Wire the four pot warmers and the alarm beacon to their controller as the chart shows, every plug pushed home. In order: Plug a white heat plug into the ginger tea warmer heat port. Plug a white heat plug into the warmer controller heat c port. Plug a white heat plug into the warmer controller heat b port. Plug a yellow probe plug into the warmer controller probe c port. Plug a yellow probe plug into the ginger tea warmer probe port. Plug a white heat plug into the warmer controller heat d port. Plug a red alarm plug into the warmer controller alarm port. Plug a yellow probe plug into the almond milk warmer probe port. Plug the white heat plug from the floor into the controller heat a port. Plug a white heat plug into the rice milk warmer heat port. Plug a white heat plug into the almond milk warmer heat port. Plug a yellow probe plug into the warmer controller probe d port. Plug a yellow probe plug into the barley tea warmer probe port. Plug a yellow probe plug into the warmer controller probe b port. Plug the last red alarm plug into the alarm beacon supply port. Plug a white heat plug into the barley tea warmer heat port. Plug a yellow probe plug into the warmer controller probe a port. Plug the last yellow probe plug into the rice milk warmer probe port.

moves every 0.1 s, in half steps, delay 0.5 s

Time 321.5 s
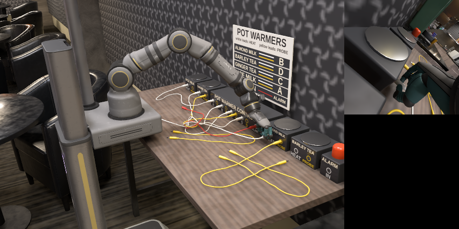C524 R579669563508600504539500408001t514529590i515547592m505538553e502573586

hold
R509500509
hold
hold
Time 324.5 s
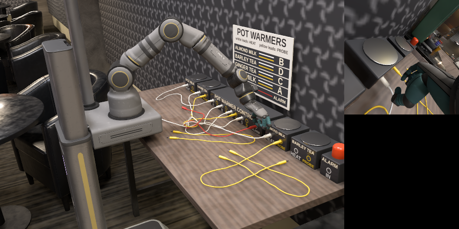C524 R573657560508600506560500420011t515522591i514556592m505536562e493559584

R473502481500446500500
R477502483500450500500e440528347
R477502483502448501500e422560328
R477500478503442499500
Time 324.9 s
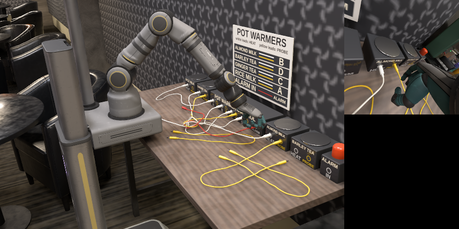C524 R564655554503600509591501458011t515522591i514556592m505536562e486553574

R478498477503438497500
R477500474503434497500
R476508476504432500500
R477514478504432500500
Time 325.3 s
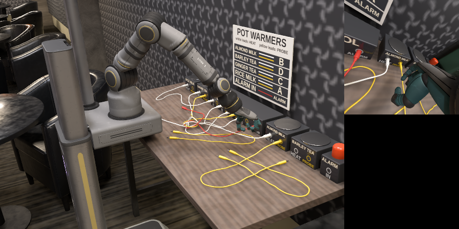C524 R559657551499600509600502490011t515522591i514556592m505536562e476557548

R481522485503434499500
R483528488502438501500
R490528493500450500500
R495524498500466500500
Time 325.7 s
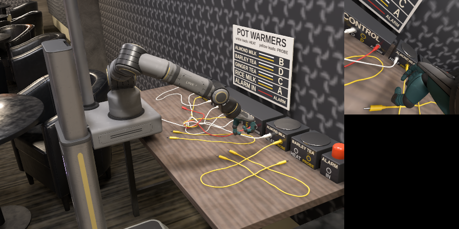C524 R555657547497600509596501527011t515522591i514556592m505536562e461579524

R498516499500482500500
hold
hold
hold
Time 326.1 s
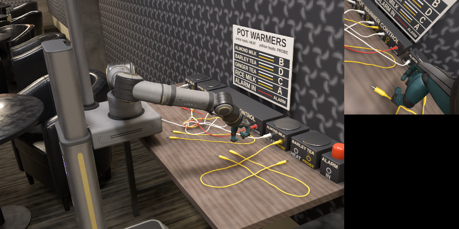C524 R551661544493599508579500561011t515522591i514556592m505536562e460596520

R491512505
R481526509e485512495
R475540511e483520494
R478546510498498499500e487520494
